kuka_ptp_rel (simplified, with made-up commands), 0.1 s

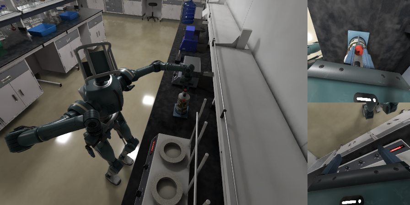R joints 6 114 27 126 -50 100 -136, 273 -314 343, 0 0 -100, 0 100 0, 110. L joints 85 71 -70 77 85 -104 -76, 462 508 213, 0 0 -100, 99 14 0, 23. Torso joints 426. Base. Camera 690 -592 1070, -31 66 -69, 89 46 4

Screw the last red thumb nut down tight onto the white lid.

R: PTP_REL {A1 -0.11, A2 0.10, A3 0.03, A4 -0.05, A5 0.02, A6 -0.07, A7 -0.03}
L: PTP_REL {A1 0.02, A2 0.19, A3 -0.12, A4 0.45, A5 -0.19, A6 0.30, A7 -10.87}
L: GRIP(0.4)
